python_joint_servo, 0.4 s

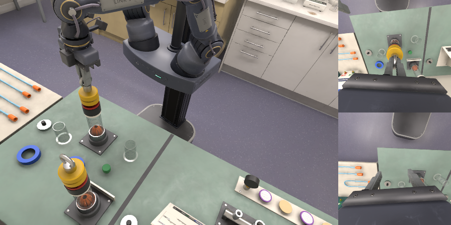R joints -26 27 -12 101 -16 59 8, 443 -130 242, 0 0 -100, -29 96 0, 74. L joints -21 44 1 61 -19 83 25, 559 70 322, 0 0 -100, 1 100 0, 9. Torso joints 572. Camera 824 531 762, -58 -34 -74, -61 78 12
right.servo_j([-0.456, 0.476, -0.208, 1.764, -0.283, 1.027, 0.134])
right.gripper.move(0.074)
left.servo_j([-0.375, 0.761, 0.015, 1.070, -0.335, 1.450, 0.436])
left.gripper.move(0.009)
torso.move(0.572)

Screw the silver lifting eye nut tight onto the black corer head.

right.servo_j([-0.456, 0.476, -0.208, 1.763, -0.283, 1.028, 0.134])
left.servo_j([-0.277, 0.768, 0.206, 1.080, -0.463, 1.467, -0.501])
left.gripper.move(0.000)
